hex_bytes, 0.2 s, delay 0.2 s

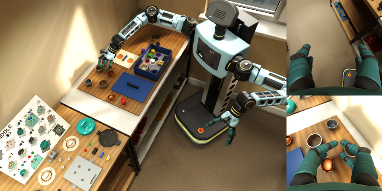R -384 1214 1115, -59 70 -39, -54 0 84, 6, tips 19 1 126, 19 23 131, -19 23 131, -19 -27 131. L 305 1105 513, -49 79 -37, -61 0 79, 112, tips 19 66 131, 19 -66 131, -19 -66 131, -19 66 131. Base. Camera 1316, -6 82 57, 100 7 0

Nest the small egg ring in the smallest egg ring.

8128B1830800800800F368008008008008008008008008008008008008018057FF800800800000800800800800800800800800800800800800800800800
